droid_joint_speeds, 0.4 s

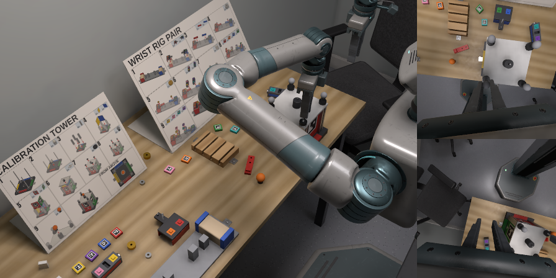R joints 133 68 -103 133 120 -99 59, 382 -341 257, 0 0 -100, -11 99 0, 32. L joints 110 9 -86 118 111 -86 -55, 392 -59 202, 0 0 -100, 26 -97 0, 20. Torso joints 606. Base. Camera -118 1027 1275, 45 -54 -71, -78 -62 -3

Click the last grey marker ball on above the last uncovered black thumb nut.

[0.00, 0.00, 0.00, 0.00, 0.00, 0.00, 0.00, 0.75, -0.04, 0.00, -0.03, 0.03, -0.05, 0.02, 0.02, 1.00, 0.000, 0.000, 0.000, 0.000]
